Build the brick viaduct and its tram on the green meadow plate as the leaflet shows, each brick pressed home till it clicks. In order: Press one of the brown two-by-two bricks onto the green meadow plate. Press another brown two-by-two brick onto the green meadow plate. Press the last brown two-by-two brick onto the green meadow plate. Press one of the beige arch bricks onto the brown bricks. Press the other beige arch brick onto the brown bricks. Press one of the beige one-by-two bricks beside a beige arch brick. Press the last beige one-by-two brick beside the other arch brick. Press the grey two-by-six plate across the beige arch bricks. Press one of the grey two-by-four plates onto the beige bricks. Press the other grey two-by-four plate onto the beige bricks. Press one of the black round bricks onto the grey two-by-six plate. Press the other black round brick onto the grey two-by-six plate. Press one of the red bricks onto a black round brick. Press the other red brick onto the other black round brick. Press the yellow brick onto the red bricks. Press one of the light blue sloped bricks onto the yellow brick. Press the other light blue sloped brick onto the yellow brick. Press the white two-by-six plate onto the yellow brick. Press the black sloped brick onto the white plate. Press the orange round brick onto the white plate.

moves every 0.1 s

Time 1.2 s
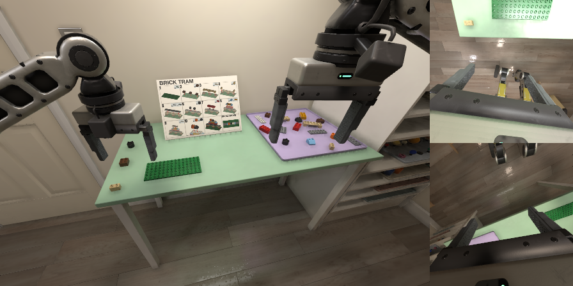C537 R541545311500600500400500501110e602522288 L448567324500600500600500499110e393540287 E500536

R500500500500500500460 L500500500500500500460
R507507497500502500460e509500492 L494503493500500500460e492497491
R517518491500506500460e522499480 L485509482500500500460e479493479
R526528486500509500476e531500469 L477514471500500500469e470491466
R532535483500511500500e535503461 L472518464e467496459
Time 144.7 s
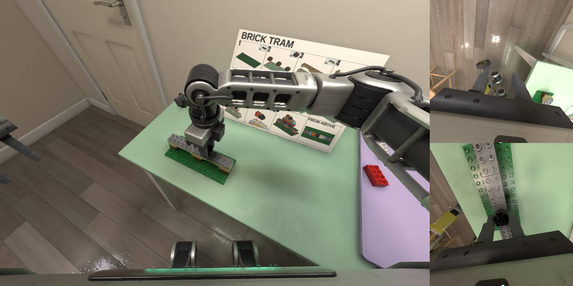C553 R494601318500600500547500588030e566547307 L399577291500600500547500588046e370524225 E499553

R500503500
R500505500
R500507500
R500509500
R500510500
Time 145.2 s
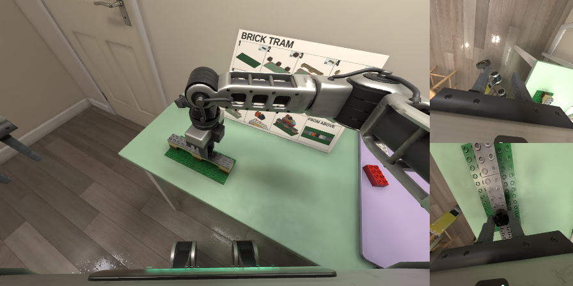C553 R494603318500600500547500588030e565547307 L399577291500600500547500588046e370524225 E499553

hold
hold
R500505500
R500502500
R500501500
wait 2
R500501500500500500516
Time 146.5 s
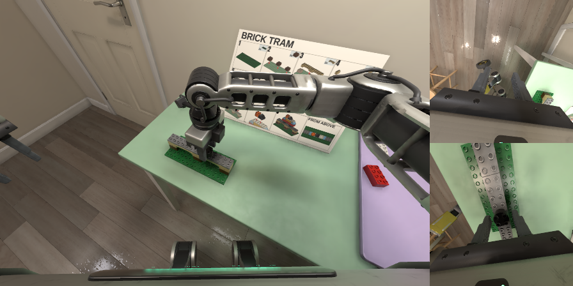C553 R494602318500600500548500588046e566547307 L399577291500600500547500588046e370524225 E499553

R512474505500505500500
R530482511500510500500
R543492517499514500500
R547500519499515500500
R546506518500515500500
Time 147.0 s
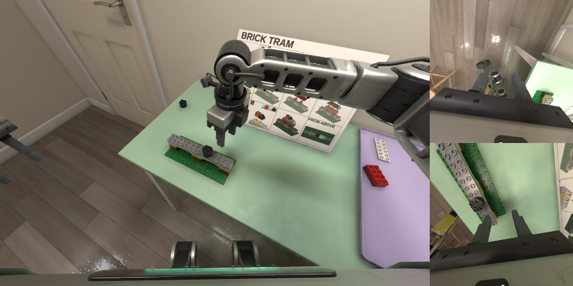C553 R511594324500600500564500577046e580543304 L399577291500600500547500588046e370524225 E499553

R546508518500514500500
R547509519500514500500
R547510519500515499500
R547511518500515499500
R547511518500514500500
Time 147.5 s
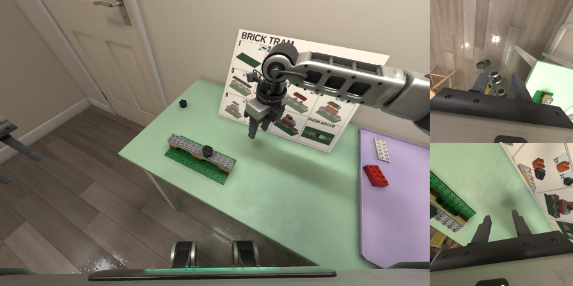C553 R536599334500600500582500557046e597544295 L399577291500600500547500588046e370524225 E499553

R543511517500513500500
R537510515500512500500
R526507511500509500500
R512503505
hold
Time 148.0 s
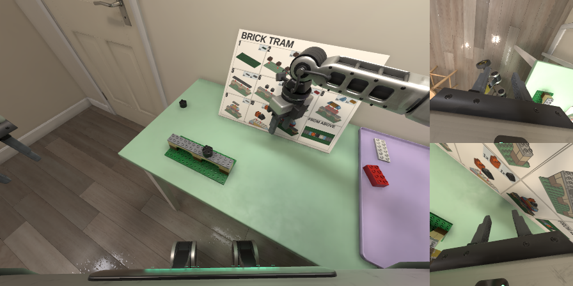C553 R553603341499600499591501541046e603544289 L399577291500600500547500588046e370524225 E499553

hold
hold
hold
B500500503
B500500511
B500500523
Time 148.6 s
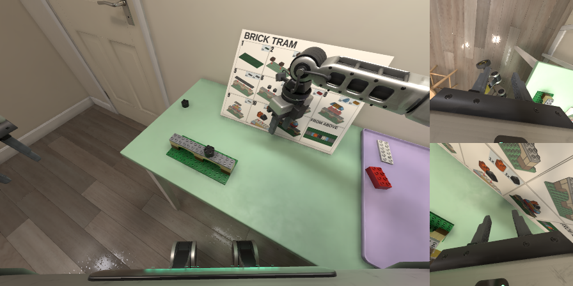C553 R553603341500600500591500541046e604544289 L399577291500600500547500588046e370524226 E499553

B500500535
R499500500 L499500499 B500500545
B500500554
R499500501 B500500563
B500500569
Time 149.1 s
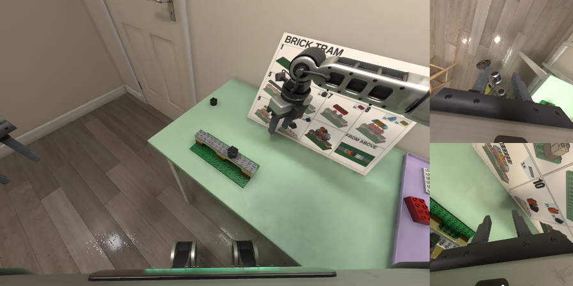C553 R552603341500600499591501541046e605544287 L399577291500600500547500588046e370524228 E499553

B500500574
B500500576
L499500499 B500500577
B500500576
L500500500 B500500572
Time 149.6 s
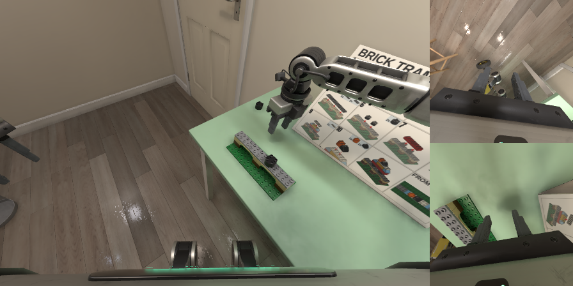C553 R552603341500600499591500541046e605544287 L399577291500600500547500588046e370524228 E499553

B500500567
B500500560
B500500552
B500500542
L501500501 B500500531
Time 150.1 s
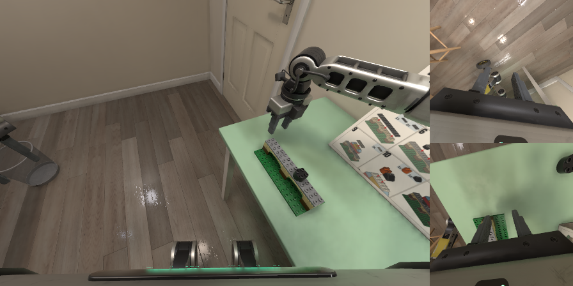C553 R552603341500600499591500541046e604544289 L399577291500600500547500588046e370524226 E499553

R501500499 B500500520
hold
hold
R501500500
hold
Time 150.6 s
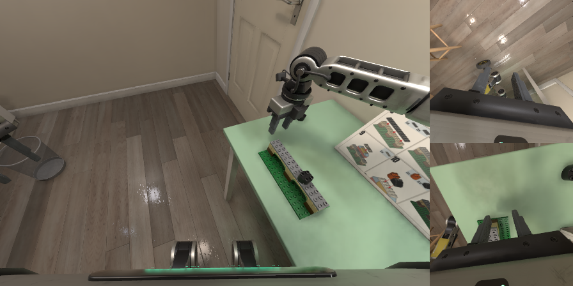C553 R553603341500600500591500541046e603544290 L399577291500600500547500588046e370524225 E499553

hold
hold
E492500
E467500
E434500
E404500
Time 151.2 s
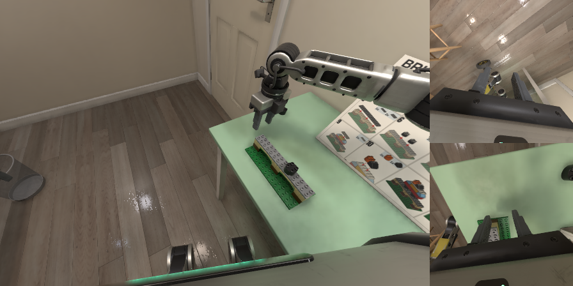C553 R534603348500600500583500556046e593544306 L390577274500600500532500595046e373524203 E490553

E389500
E394500
E418500
hold
hold
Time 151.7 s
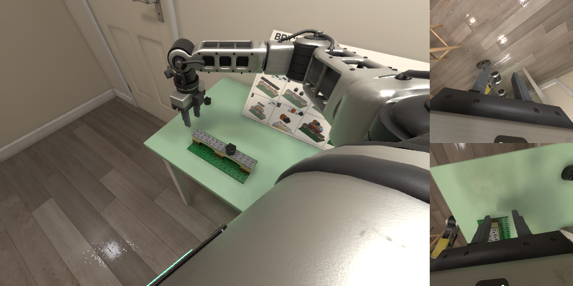C553 R479603351500600499550500587046e550544339 L383577221500600500487500599046e399524151 E464553

hold
hold
hold
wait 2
R504500514
R507500529
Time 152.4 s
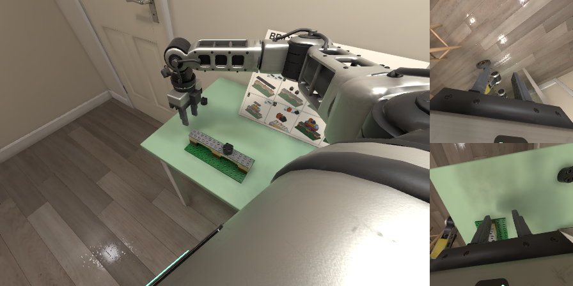C553 R479603355500600500549500587046e549544340 L383577220500600500486500599046e400524149 E463553

R509501541
R511502546
R512502549
R512503549
R511504547
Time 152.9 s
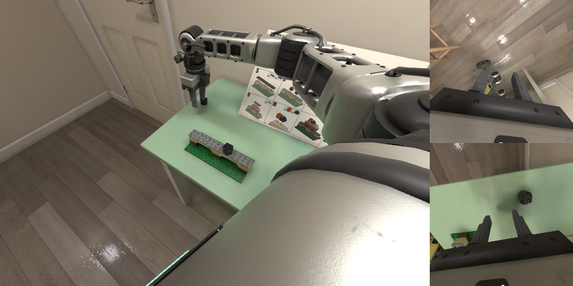C553 R485604380500600499549501587046e545543341 L383577220500600500486500599046e400524149 E463553

R510505543
R507504536
R505503526
R503502514
R501501505
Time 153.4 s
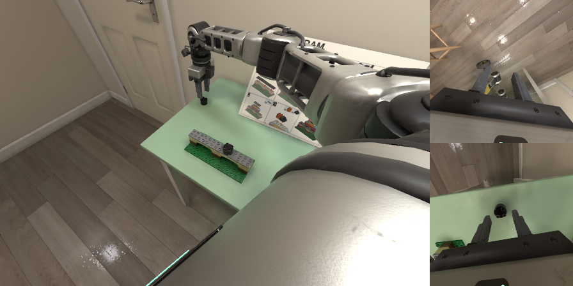C553 R488606394500600499549501587046e535543340 L383577220500600500486500599046e400524149 E463553

hold
hold
hold
hold
R500502499
R500504498
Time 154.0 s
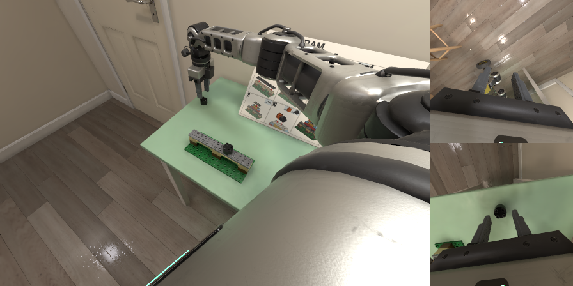C553 R488607394500600500549500587046e535543340 L383577220500600500486500599046e400524149 E463553

R500507497
R500510497
R499514499
R499516500
R500514500
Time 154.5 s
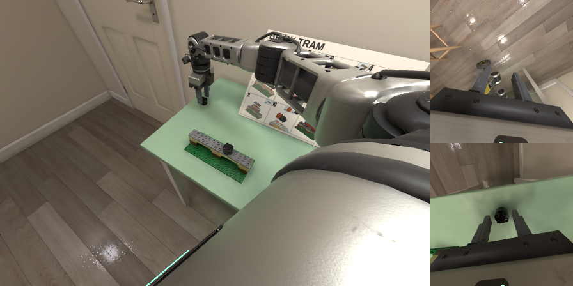C553 R488614393500600499549500587046e534546340 L383577220500600500486500599046e400524149 E463553

R500510500
R500505500
hold
hold
R500500500500500500460
R500500500500500500460
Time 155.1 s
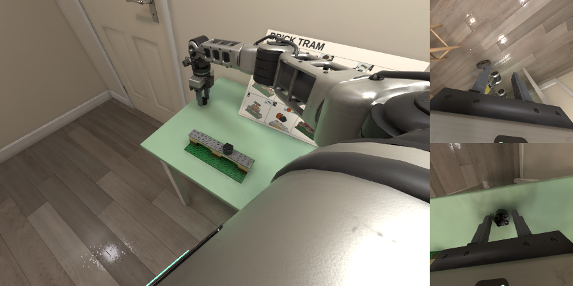C553 R488615393500600500549500587037e533547339 L383577220500600500486500599046e400524149 E463553

R500500500500500500463
hold
R500498500
R500485500
R500472498
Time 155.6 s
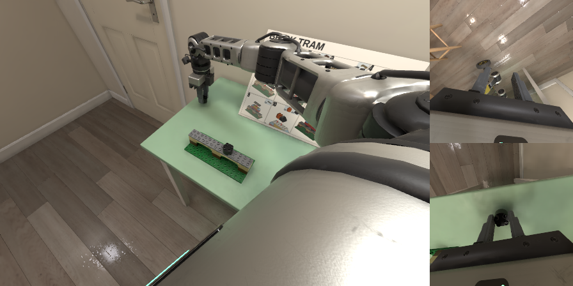C553 R488611393500600500549500587030e534546339 L383577220500600500486500599046e400524149 E463553

R502467485500501500500
R504470469500502500500
R507477458500502500500
R507485452499502500500
R507490449499502500500
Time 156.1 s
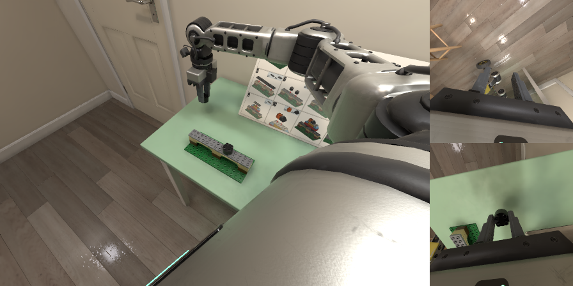C553 R490598374500600501552499586030e553541340 L383577220500600500486500599046e400524149 E463553

R507492448499502500500
R507493448499502500500
R507494448
R507495448499502499500
R506497449
